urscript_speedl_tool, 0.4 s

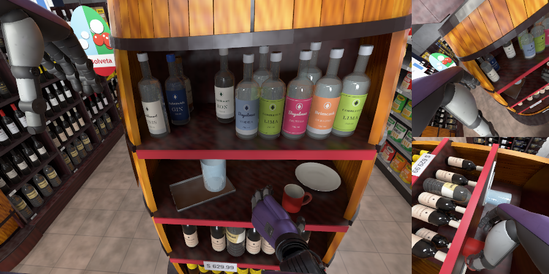R 247 725 541, 60 43 68, -75 -1 67, 108, tips 27 15 218, 37 149 219, 7 149 219, -22 150 212, -48 154 191. L -323 164 445, -1 100 0, -10 0 -100, 168, tips 26 19 216, 37 -182 218, 7 -183 219, -22 -184 213, -49 -181 180. Camera 779, -4 54 84, 100 8 0

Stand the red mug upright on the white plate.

speedl(in_tool([-0.009, -0.001, 0.022, 0.00, 0.00, 0.00]), a=5) # right
rq_move(91) # right
set_thumb([0.000, 0.000, 0.000]) # right
set_index([0.000, 0.000, 0.000]) # right
set_middle([0.000, 0.000, 0.000]) # right
set_ring([0.000, 0.000, 0.000]) # right
set_little([0.000, 0.000, 0.000]) # right
speedl(in_tool([0.000, 0.000, 0.000, 0.00, 0.00, 0.00]), a=5) # left
rq_move(0) # left
set_thumb([0.000, 0.000, 0.000]) # left
set_index([0.000, 0.000, 0.000]) # left
set_middle([0.000, 0.000, 0.000]) # left
set_ring([0.000, 0.000, 0.000]) # left
set_little([0.000, 0.000, 0.000]) # left
